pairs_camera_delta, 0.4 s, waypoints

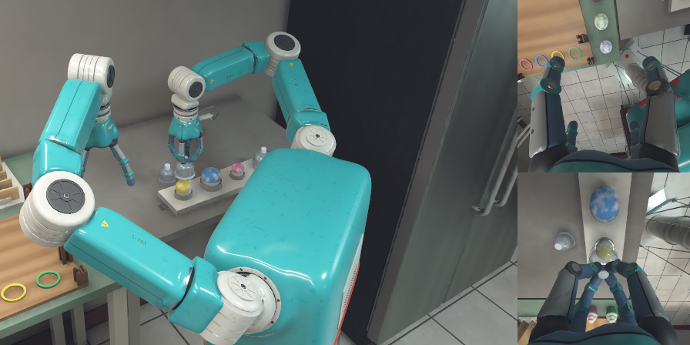R -192 -39 1584, -9 81 57, -13 56 -82, 9, tips 0 -12 122, 12 0 122, 0 10 123, -11 0 123. L -322 -3 1224, -9 82 57, 33 -51 79, 126, tips 0 73 123, 73 0 123, 0 -73 123, -73 0 123. Base. Camera 1023, 10 -82 -57

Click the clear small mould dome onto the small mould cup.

R: position x=-1 y=+4 z=+1 rotation rx=-0.6 ry=-0.5 rz=+0.5 grip=-9 thumb thumb_x=+0 thumb_y=+18 thumb_z=-11 index index_x=-26 index_y=+0 index_z=-18 middle middle_x=+0 middle_y=-27 middle_z=-19 ring ring_x=+27 ring_y=+0 ring_z=-19 | L: position x=+0 y=+0 z=+0 | base forward=+0 left=+0 turn_left=+0.0
